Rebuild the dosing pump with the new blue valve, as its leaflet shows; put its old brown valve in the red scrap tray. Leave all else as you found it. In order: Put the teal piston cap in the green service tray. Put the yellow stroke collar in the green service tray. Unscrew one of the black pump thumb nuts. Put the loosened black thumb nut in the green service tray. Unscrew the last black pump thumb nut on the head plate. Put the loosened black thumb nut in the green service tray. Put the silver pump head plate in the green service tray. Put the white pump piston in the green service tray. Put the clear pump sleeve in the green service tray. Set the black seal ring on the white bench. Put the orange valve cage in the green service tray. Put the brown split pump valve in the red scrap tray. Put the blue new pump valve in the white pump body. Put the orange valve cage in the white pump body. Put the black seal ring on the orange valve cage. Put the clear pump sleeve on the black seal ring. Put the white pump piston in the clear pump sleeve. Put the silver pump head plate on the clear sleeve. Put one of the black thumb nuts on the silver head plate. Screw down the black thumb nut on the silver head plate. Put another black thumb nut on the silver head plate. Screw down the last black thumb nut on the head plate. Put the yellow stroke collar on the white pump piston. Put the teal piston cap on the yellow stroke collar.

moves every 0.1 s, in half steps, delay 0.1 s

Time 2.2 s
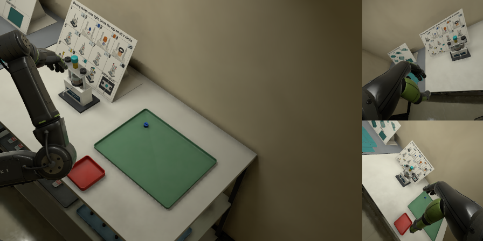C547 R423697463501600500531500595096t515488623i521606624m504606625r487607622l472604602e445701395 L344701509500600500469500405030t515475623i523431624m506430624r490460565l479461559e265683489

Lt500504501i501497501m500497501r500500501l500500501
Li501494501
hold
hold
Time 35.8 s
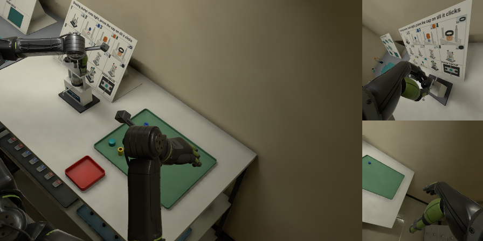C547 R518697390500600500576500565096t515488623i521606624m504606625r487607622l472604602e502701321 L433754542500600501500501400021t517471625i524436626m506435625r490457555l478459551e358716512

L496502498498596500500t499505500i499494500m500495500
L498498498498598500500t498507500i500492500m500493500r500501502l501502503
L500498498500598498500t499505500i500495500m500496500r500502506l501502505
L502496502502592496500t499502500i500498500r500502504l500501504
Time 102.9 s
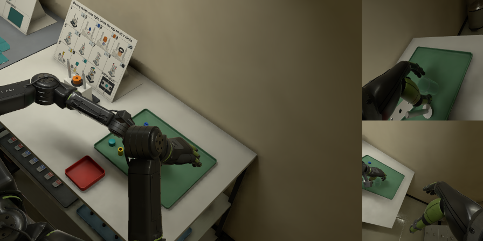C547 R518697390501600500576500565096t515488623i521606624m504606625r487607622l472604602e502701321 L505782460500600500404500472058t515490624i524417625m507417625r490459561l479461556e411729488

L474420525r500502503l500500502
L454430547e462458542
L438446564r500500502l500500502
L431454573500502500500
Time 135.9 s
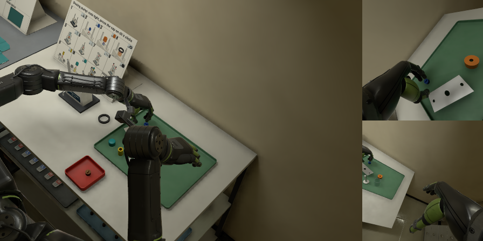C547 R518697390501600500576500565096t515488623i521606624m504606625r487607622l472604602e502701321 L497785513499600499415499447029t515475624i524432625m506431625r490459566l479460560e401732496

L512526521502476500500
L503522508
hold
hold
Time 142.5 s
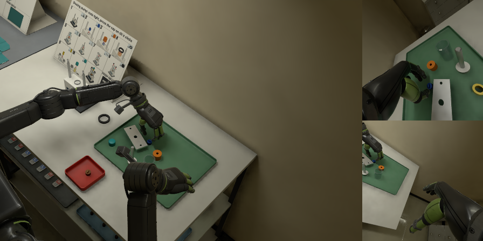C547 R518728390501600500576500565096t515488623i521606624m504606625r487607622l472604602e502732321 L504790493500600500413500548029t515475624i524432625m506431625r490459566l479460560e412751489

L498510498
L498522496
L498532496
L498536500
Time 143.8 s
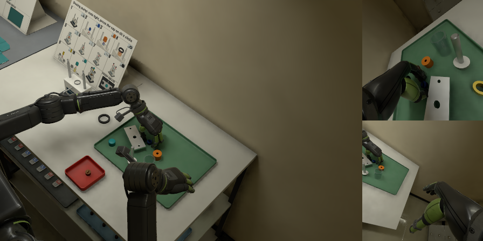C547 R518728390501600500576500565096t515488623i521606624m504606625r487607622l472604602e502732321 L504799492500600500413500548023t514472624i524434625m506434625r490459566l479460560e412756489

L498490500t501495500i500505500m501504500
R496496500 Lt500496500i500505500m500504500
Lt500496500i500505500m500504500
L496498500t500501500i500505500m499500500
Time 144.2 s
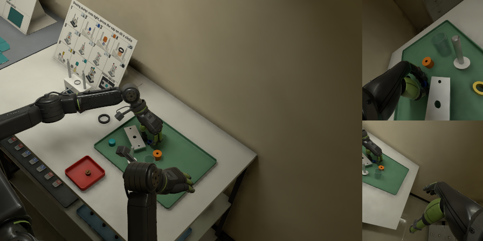C547 R518728390501600500576500565096t515488623i521606624m504606625r487607622l472604602e502732321 L504798492500600500413500548015t515469625i524440626m506438625r490459566l479460560e412756489

Lt500498500i500501500m500501500
Lt501493498i499501499m500502499r500500499l500500499
Lt501489497i499502499m500504499r500500497l500500497
Lt501492498m500503499
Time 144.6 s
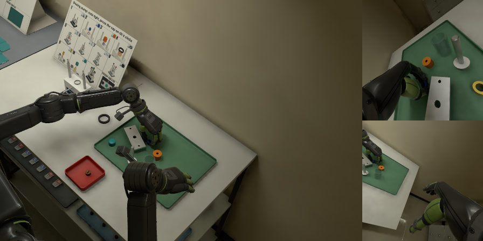C547 R518728390501600500576500565096t515488623i521606624m504606625r487607622l472604602e502732321 L504798492500600500413500548014t515467624i524440626m506438625r490459565l479460558e412756489

Lt501492498i499504499m500504499r500500497l501500497
Lm500504498r500500497l501499498
Ll501499498
R496490500e500494502 L498490500r500500497l500500498e502490498
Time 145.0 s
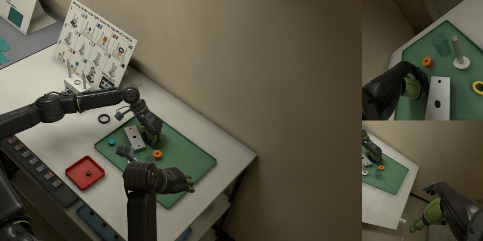C547 R518728390501600500576500565096t515488623i521606624m504606625r487607622l472604602e502732321 L504798492500600500413500548013t515467624i524440626m506438625r490459561l479460555e412756489

R496476500e500482502 L498476500l500500498e502476498
R496462500e500468502 L496462500i499505498r500499497l500500498e502464498
R496452500e500458502 L496452500e502456498
R498444500e501452506 L498444500t501491497r500499498l500499498e502452498
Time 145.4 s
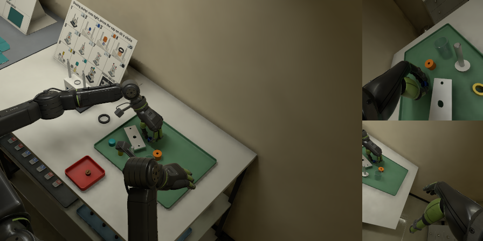C547 R518720390500600500576500565096t515488623i521606624m504606625r487607622l472604602e502725321 L504789493500600500412500548013t515467624i523440625m506438625r490459558l479460553e412749489

R498452500e500460504 L498452498m500504499r500499498e504458498
R496462500e500466500 L496462498e502464498
R496462500e500464500 L496460498t500493498i500504499r500499499e502462498
R496458500e500460500 L498458500e502458498
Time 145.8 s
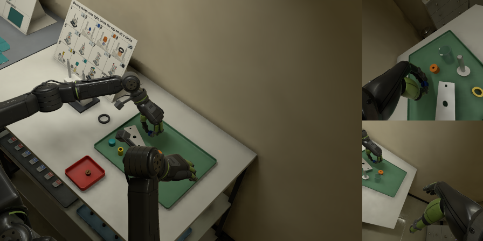C547 R518712390500600500576500565096t515488623i521606624m504606625r487607622l472604602e502716322 L504781492500600500413500548013t515467624i524440625m506438625r490458557l478459551e412740489

R496458500e500462500 L498460500e504460498
R496464500e500466500 L496464500e504466498
R496464500e500466500 L496462500e502466498
R498464500e500468500 L496466500e504466498
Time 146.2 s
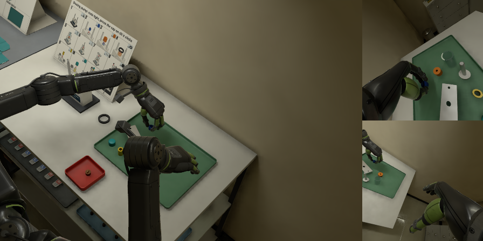C547 R518704390500600500576500565096t515488623i521606624m504606625r487607622l472604602e502708322 L504773492500600500413500548013t515467624i524441625m506438625r490458556l478459551e412732489

R496464500e500468500 L496464500e504466496
R496468500e500466496 L496466500e504466496
R496476500e499474492 L498476498e504470496
hold
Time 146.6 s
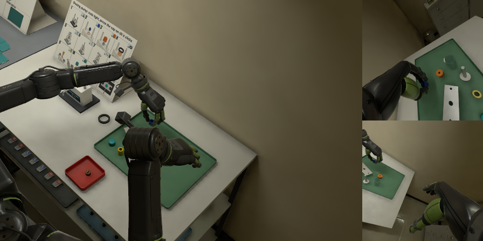C547 R518697391501600500576500565096t515488623i521606624m504606625r487607622l472604602e502701321 L504767493500600500412500548013t515467624i524441625m506438625r490458556l478459551e412725489

hold
hold
hold
hold
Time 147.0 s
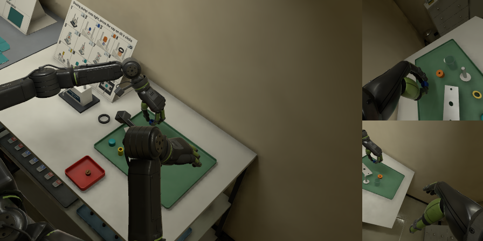C547 R518697390501600500576500565096t515488623i521606624m504606625r487607622l472604602e502701321 L504767492500600500413500548013t515467624i524441625m506438625r490458556l478459551e412725489

L490476503500496500500
L481456510502490500500
L455450529502484500500
L427458549500478500500
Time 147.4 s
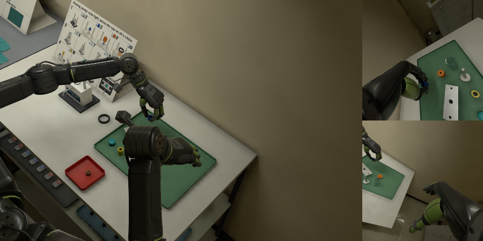C547 R518697390500600500576500565096t515488623i521606624m504606625r487607622l472604602e502701321 L500760495500600501409499542013t515467624i524441625m506438625r490458556l478459551e406723494

L412466561498478500500t502492498
R496496500 L408472563498478500500t502491498m499505498
L410474561500478500500t502490497i499505498m499506497e410496541
L410476561500480500500t501489497r499499499e411490535
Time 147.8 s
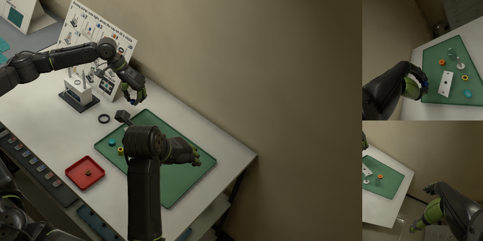C547 R518697391501600500576500565096t515488623i521606624m504606625r487607622l472604602e502701321 L481754509500600500403500526013t515467624i524441625m506438625r490458556l478459551e385724506

L410476561500480500500m500505498
L410478561500478502500
L410478561500478502500
L410478563498480500500
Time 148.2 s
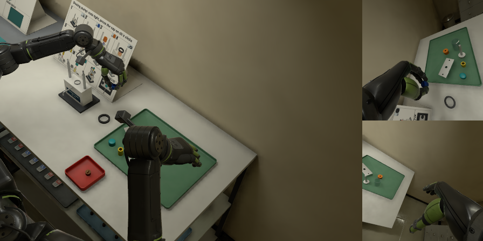C547 R518697390501600500576500565096t515488623i521606624m504606625r487607622l472604602e502701321 L459749525500600501400500508012t515467624i524441625m506438625r490457556l478459551e367722511

L410480563498480500500
L408482563500478500500
L410484561500478500500
L410484561500480500500e435484496
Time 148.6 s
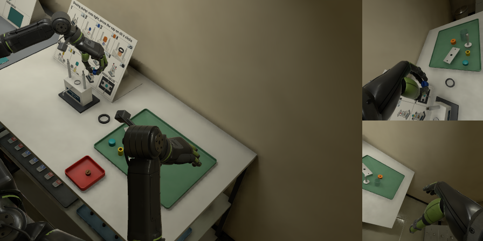C547 R518697391501600500576500565096t515488623i521606624m504606625r487607622l472604602e502701321 L442746537501600500400501493012t515467624i524441625m506438625r490457556l478459551e350721511

L412486561500480500500
L417490556500480502500
L441510538500482502500
L472524519500486500500
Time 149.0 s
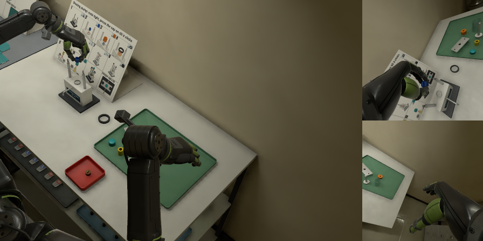C547 R518697391501600500576500565096t515488623i521606624m504606625r487607622l472604602e502701321 L424746550500600500403500477012t515467624i524441625m506438625r490457556l478459551e339719510

L490520505
hold
hold
hold
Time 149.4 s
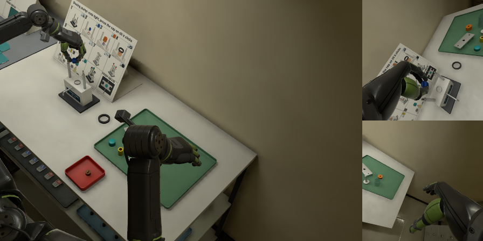C547 R518697391501600500576500565096t515488623i521606624m504606625r487607622l472604602e502701321 L424748550500600500403500476012t515467624i524441625m506438625r490457556l478459551e337719509

L498498498
hold
L498500498
L502512496
L501528494502498500500
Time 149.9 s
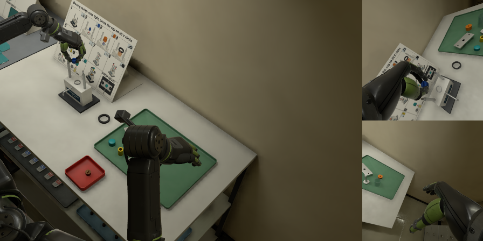C547 R518697391501600500576500565096t515488623i521606624m504606625r487607622l472604602e502701321 L424750550500600500403500476012t515467624i524441625m506438625r490457556l478459551e337720509

L501550494
L500566498500500500500
L498572500
L498570500
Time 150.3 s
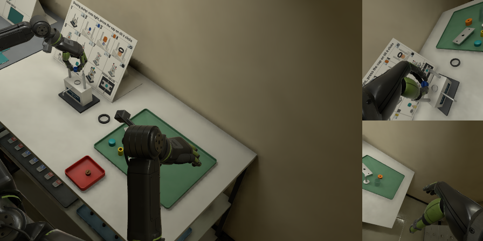C547 R518697391501600500576500565096t515488623i521606624m504606625r487607622l472604602e502701321 L424763550500600500403500475012t515467624i524441625m506438625r490457556l478459551e335724508

L498554498
L500534498t500490497
L500514498
L500504498
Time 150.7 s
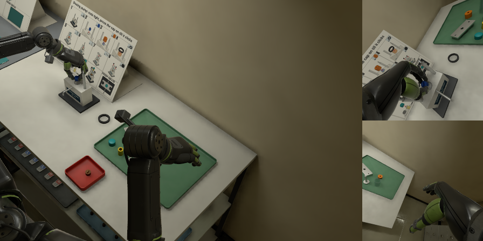C547 R518697391501600500576500565096t515488623i521606624m504606625r487607622l472604602e502701321 L424772550500600500403500475012t515467624i524441625m506438625r490457556l478459551e335726507

hold
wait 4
L500496496
hold
hold
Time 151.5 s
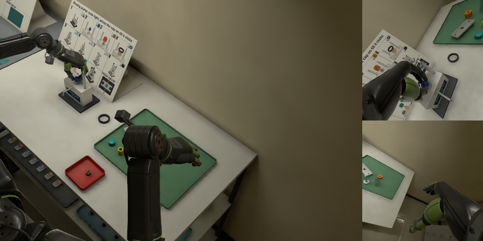C547 R518697391501600500576500565096t515488623i521606624m504606625r487607622l472604602e502701321 L424772549500600500403500475012t515467624i524441625m506438625r490457556l478459551e335726507

hold
L498504498
L498512498
L498514498
L500512496
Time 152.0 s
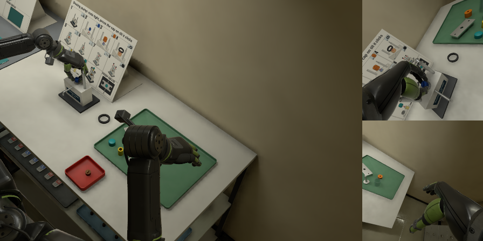C547 R518697391501600500576500565096t515488623i521606624m504606625r487607622l472604602e502701321 L424774549500600500403500475012t515467624i524441625m506438625r490457556l478459551e334727507

hold
hold
L500498498
hold
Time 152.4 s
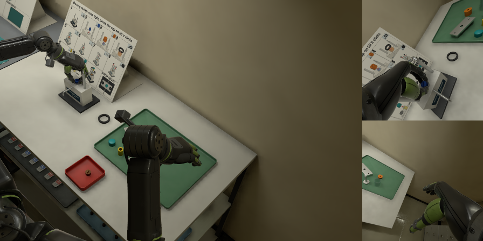C547 R518697391501600500576500565096t515488623i521606624m504606625r487607622l472604602e502701321 L424775549500600500403500475012t514467624i524441625m506438625r490457556l478459551e334727507

Lt501492498i499504499m500504499
Lt500497500i500501500m500501500
Lt500501500i500499500m500499500
L498496498t500503500i500497500m500497500
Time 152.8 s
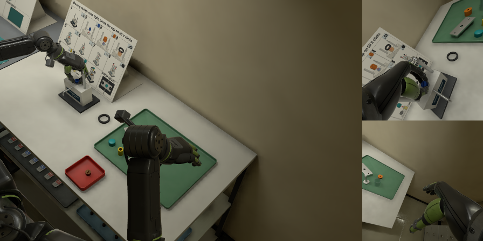C547 R518697391501600500576500565096t515488623i521606624m504606625r487607622l472604602e502701321 L424775549500600500403500475014t514468625i524441625m506438625r490457556l478459551e335727507

Lt500505500i500495500m500495500
Lt501515500i500484500m500484500r500502504l500501502
Lt501513500m500488500r500501503l501502505
Lm500493500r500502507l500501504
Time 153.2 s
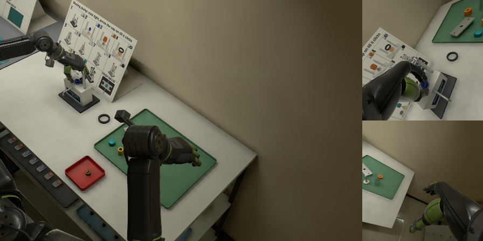C547 R518697391501600500576500565096t515488623i521606624m504606625r487607622l472604602e502701321 L424775549500600500403500475034t515477625i524430625m506427625r490458558l478459552e334727507

Li499497500r500500504
Lr500500504l500500502
Lr500500502
Lr500500502
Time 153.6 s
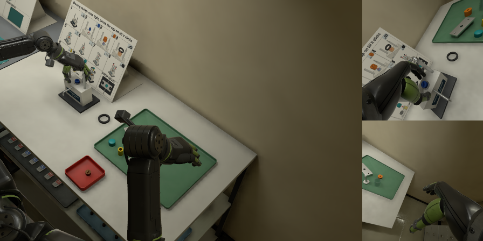C547 R518697391501600500576500565096t515488623i521606624m504606625r487607622l472604602e502701321 L424775549500600500403500475044t515483624i524424625m506424625r490459564l478460557e334727507

L500496498r500500502l501500502
hold
L500492498r500501501
L500474498r500501501l500500501e500488502
L498454498l500501501e500480504
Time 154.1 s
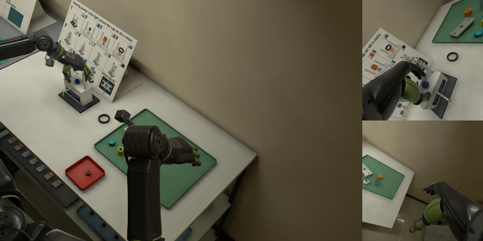C547 R518697391501600500576500565096t515488623i521606624m504606625r487607622l472604602e502701321 L424773549500600500403500475045t515483624i524424625m506424625r490460566l479460559e334726507

L498440496
L498428496
L498422498
L500424498
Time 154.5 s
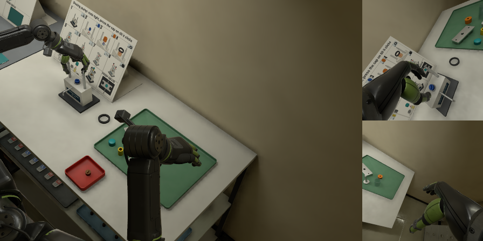C547 R518697391501600500576500565096t515488623i521606624m504606625r487607622l472604602e502701321 L424756549500600500403500475044t515483625i523424625m506424625r490460566l478461560e335722508

L509424489
L522428480500502500500
L548456459500504500500
L570490439500504500500
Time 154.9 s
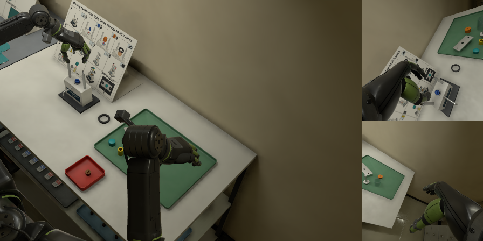C547 R518697391501600500576500565096t515488623i521606624m504606625r487607622l472604602e502701321 L430745545501600500403501477044t515483625i523424625m506424625r490460566l478461560e340719510

L581510430e547506507
L581516430500504500500e553504507
L580518432
L580522432500502500500
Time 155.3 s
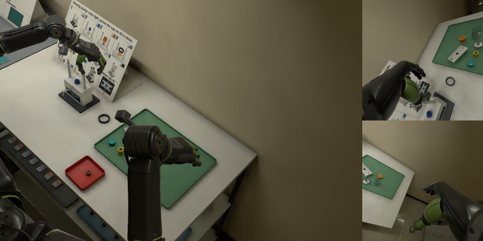C547 R518697391501600500576500565096t515488623i521606624m504606625r487607622l472604602e502701321 L448748529500600500402500479044t515483625i523424625m506424625r490460566l478461560e352721511

L580526432500504500500
L578526432
L578528434500502500500
L578532434500504500500
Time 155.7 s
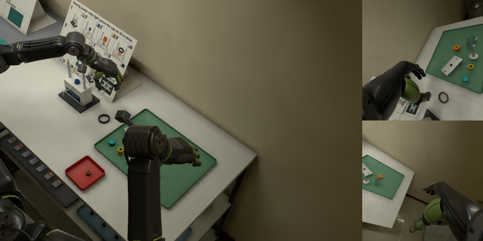C547 R518697390501600500576500565096t515488623i521606624m504606625r487607622l472604602e502701321 L466754515499600500402499481044t515483625i523424625m506424625r490460566l478461560e368724510

L576534436
L574538436500502498500e570510481
L574540436500504498500e572514475
L574540438e573518469
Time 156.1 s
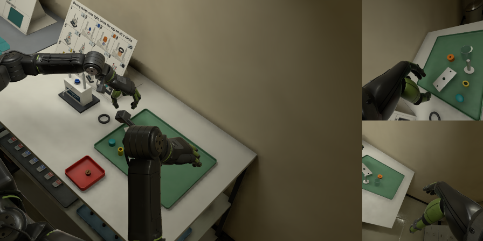C547 R518697390501600500576500565096t515488623i521606624m504606625r487607622l472604602e502701321 L483763500500600500401500484044t515483625i523424625m506424625r490460566l478461560e384728506

L572544439
L570546439500502498500
L570548439500504498500
L569550441502504500500
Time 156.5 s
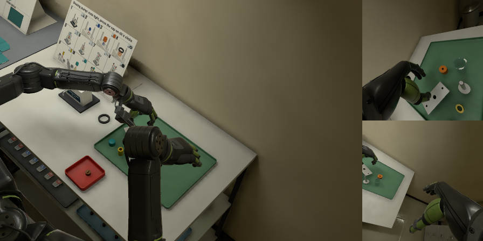C547 R518697390501600500576500565096t515488623i521606624m504606625r487607622l472604602e502701321 L499773487500600500401500486044t515483625i523424625m506424625r490460566l478461560e399732497

L567554443
L559554450500502498500
L537548468500502498500
L515540486
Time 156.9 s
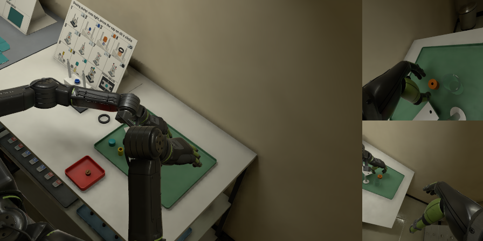C547 R518697390500600500576500565096t515488623i521606624m504606625r487607622l472604602e502701321 L513786476499600500401499488044t515483625i523424625m506424625r490460566l478461560e412736485

L502522498
hold
L498498500
hold
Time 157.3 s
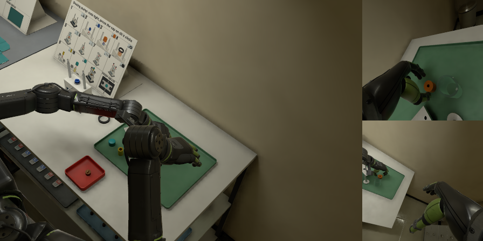C547 R518697390501600500576500565096t515488623i521606624m504606625r487607622l472604602e502701321 L513788476500600500401500488044t515483625i523424625m506424625r490460566l478461560e412738484

hold
hold
L496498500
hold
hold
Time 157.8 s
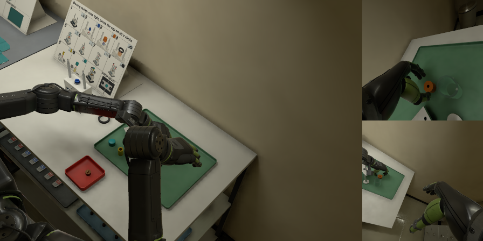C547 R518697390501600500576500565096t515488623i521606624m504606625r487607622l472604602e502701321 L513789476500600500401500488044t515483625i523424625m506424625r490460566l478461560e412738484

hold
L496498500
hold
hold
L496496500
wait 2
L496516500
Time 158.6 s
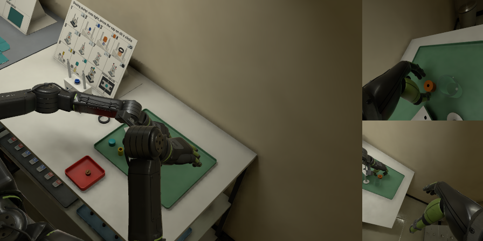C547 R518697390501600500576500565096t515488623i521606624m504606625r487607622l472604602e502701321 L513789476500600500401500488044t515483625i523424625m506424625r490460566l478461560e412738484

L496534500500502500500
L496536500
L498526500e503504494
L498514500
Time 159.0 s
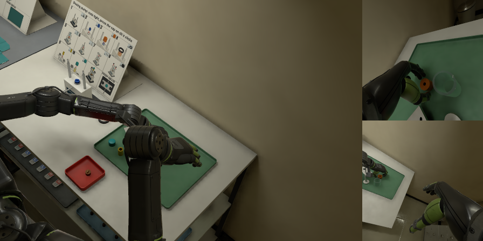C547 R518697390501600500576500565096t515488623i521606624m504606625r487607622l472604602e502701321 L512796476499600500401499489044t515483625i523424625m506424625r490460566l478461560e412741482

hold
L496498500
hold
Lt500495500i500504500m500505500
hold
L498500500t500495500i500504500m500505500
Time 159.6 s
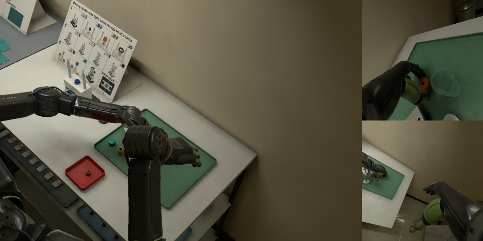C547 R518697390501600500576500565096t515488623i521606624m504606625r487607622l472604602e502701321 L512797476500600500401500489040t515481625i523426625m506426625r490460566l478461560e412741482

Lt500495500i500504500m500505500
Lt500496500i500504500m500505500
Lt500495500i500504500m500505500
Lt500500499i500504500m501500500
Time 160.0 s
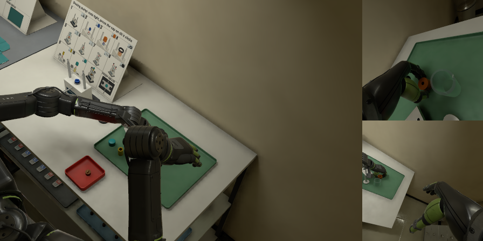C547 R518697390501600500576500565096t515488623i521606624m504606625r487607622l472604602e502701321 L513797476500600500401500489031t515476625i524430625m506432626r490460566l478461560e412741482

Lt500495499i500501500m500502499r500500499
Lt500491498i500502499m500504498r500500497l501499498
Lt501486497i499503499m500506498
Lt501488497i499505499r500500497l501499497
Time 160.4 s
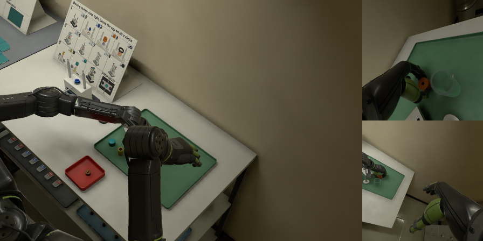C547 R518697390501600500576500565096t515488623i521606624m504606625r487607622l472604602e502701321 L513797476500600500401500489029t515475624i524431625m506432625r490460565l479461558e412741482

Lr500500497
Ll500500498
L496494500r500500497l500500498
L496476500
